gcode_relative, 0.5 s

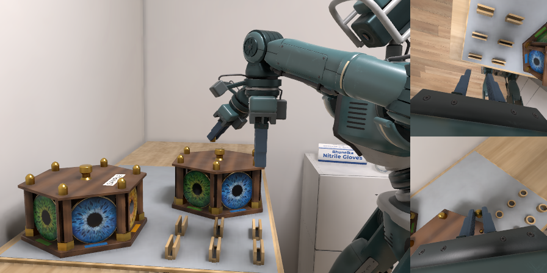R 480 -163 174, 56 -37 -74, -56 -83 0, 17. L 386 288 206, 0 0 -100, -6 -100 0, 36. Base. Camera 467 1045 373, 3 -99 -17, -100 -4 1

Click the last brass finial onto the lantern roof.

T1 G91 G1 X-23.5 Y19.3 Z-7.8 A0.5 B0.0 C0.1 S0.0
